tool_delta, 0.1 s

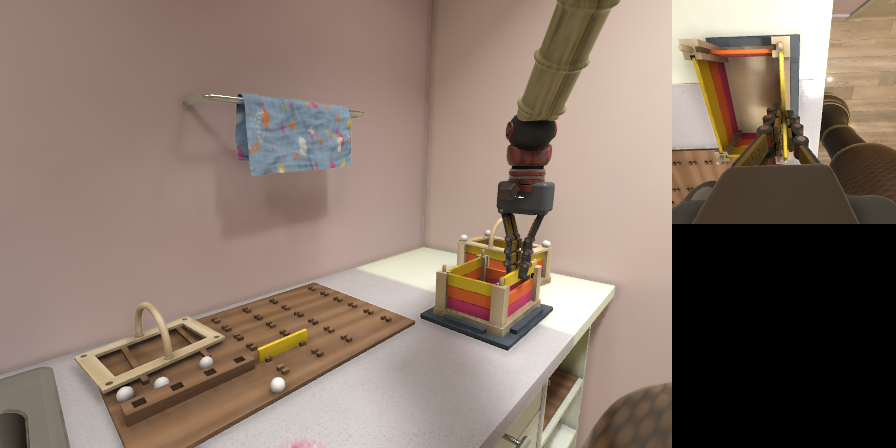R 374 227 699, -1 100 -1, 69 0 -73, 5. Base. Camera 351, 0 18 98, 100 1 0

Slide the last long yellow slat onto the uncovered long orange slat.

R500500510500500500512
